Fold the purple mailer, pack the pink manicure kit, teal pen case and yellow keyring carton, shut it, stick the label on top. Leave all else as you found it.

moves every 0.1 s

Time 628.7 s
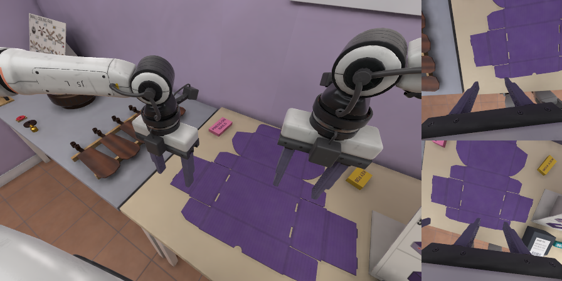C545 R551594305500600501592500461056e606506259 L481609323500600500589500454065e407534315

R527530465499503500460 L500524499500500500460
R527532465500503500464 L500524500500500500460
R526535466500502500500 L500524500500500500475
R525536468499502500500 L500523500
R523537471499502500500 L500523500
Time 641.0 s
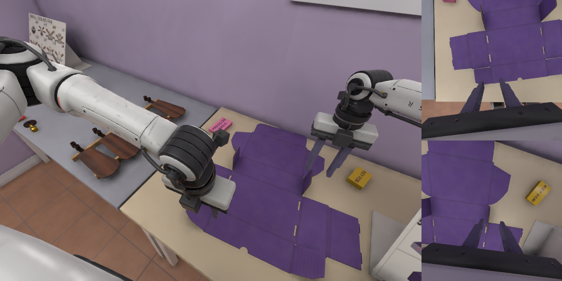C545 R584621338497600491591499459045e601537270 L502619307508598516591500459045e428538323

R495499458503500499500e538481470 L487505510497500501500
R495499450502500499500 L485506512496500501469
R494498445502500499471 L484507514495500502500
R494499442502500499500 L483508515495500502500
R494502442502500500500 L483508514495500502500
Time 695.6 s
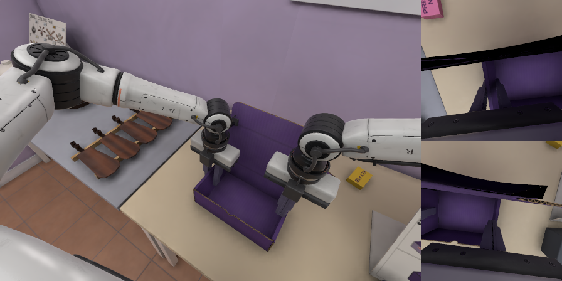C545 R550624308501600500582499443000e604525268 L505637340496600503582505443022e439540325

L493504504505500508500
L493504504
hold
L494503503502500504500
L495502502501500502500
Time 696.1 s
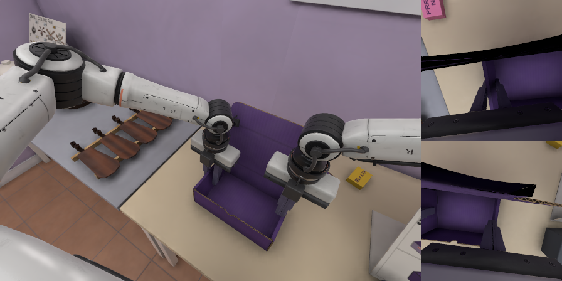C545 R550624308501600500582499443000e604525268 L504637340494600504582507443020e440540326

L496500501500500501490
L497499501499500500490
L499498500498500499500
L500497500498500498500
L500498499499500499495
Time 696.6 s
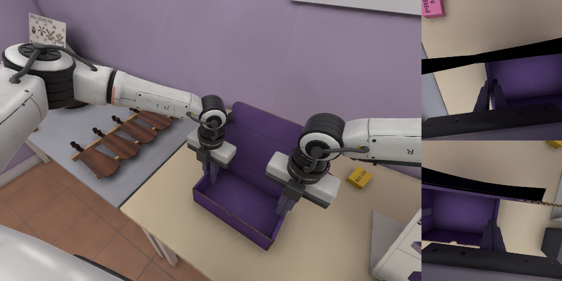C545 R550624308501600500582499443000e604525268 L504636340498600501582502443011e437540325

hold
L501500500
hold
hold
hold
R494489503503497500500
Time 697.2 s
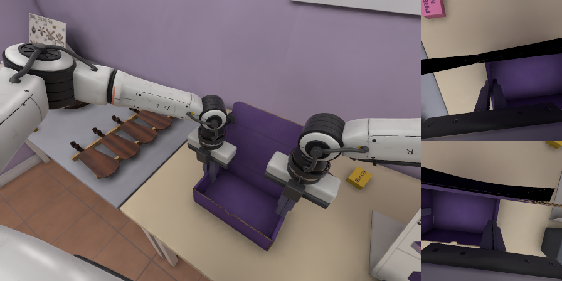C545 R550624308501600500582499443000e604525268 L504636340498600501582502443009e437540325

R486479506507494499500
R474483510514489497500
R464493514519484496500
R457498517522482495500 L499502500
R454498518524481496500 L499504500501500501500
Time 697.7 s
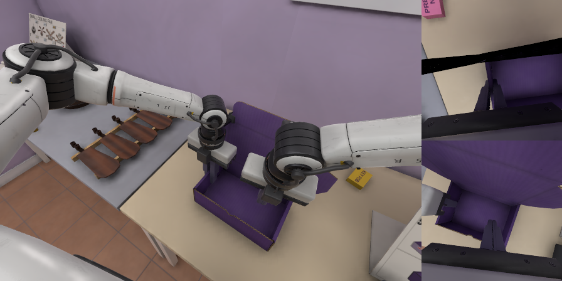C545 R535618314504596527593507464000e595519272 L504636340498600501582502443009e437540325

R452497517524479496500 L499505500
R452497517524479495500 L499504500501500502500
R451499517524480496500
R452501517523481496500
R457501516521483496500
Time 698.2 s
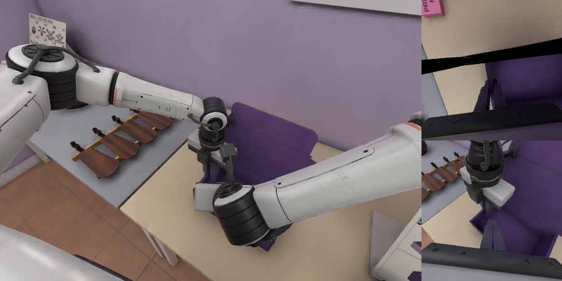C545 R508617323493575566600506504000e574523280 L504637340498600502582503443010e437540325

R464502515518485497500
R475505516512490498500e486520505
R486508516506495499500e497523503
R494511510503498500500e501520501
R499513503 Le502500500
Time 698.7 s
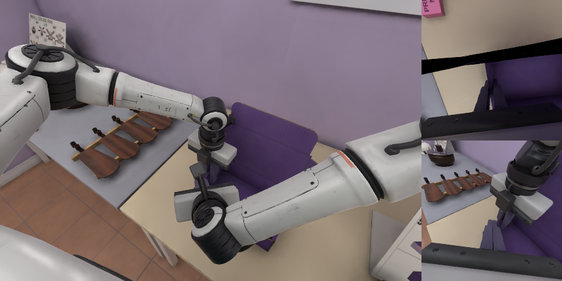C545 R496619330483562577598500521000e567533282 L504636340498600501582503443010e437540325

R500511501
R501511500
R502513498e503513500
R503514498e506514499
R503515498e503510500
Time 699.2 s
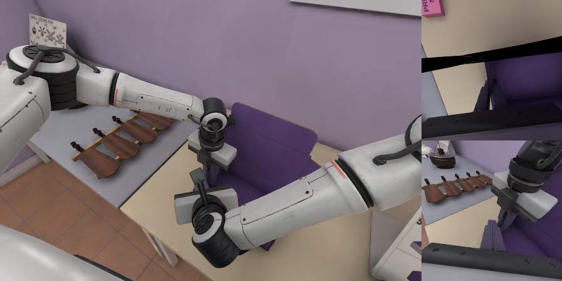C545 R495622331483558579598500521000e567538283 L504637340498600502582503443010e438541326

R503514497e501506500
R503509497e505504500
R503503497e508502499 L499502501500500501516
R503497497
R502492498
